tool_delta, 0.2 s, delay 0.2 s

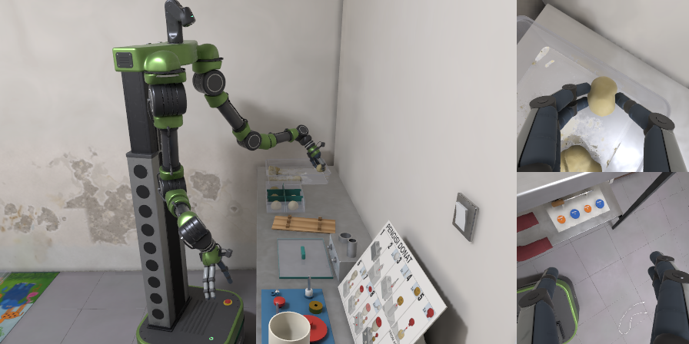R -143 869 1158, 25 91 -34, -37 -24 -90, 126, tips 0 -75 146, 12 74 147, -12 74 147. L 349 794 2159, 40 89 23, 46 3 -89, 33, tips 0 24 145, 12 -25 146, -12 -26 147. Base. Camera 1672, 0 36 93, 100 1 0

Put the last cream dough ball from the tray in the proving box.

R500500500i500500500m500500500 L504499492500500500497t500499500i500501500m500502500 B500500500
